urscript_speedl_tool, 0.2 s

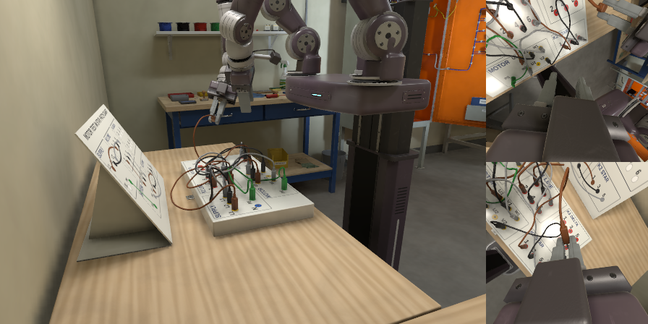R -101 196 1074, -30 83 -47, -95 -27 14, 12. L 8 126 935, 10 86 50, 16 -51 85, 40. Base. Camera 1210, -1 31 95, 100 3 0

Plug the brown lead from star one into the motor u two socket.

speedl(in_tool([0.155, -0.202, 0.025, 0.24, 0.83, 0.44]), a=5) # right
rq_move(255) # right
speedl(in_tool([0.020, -0.014, -0.012, -0.25, 0.05, 0.00]), a=5) # left
rq_move(147) # left
set_base([0.000, 0.000, 0.00])
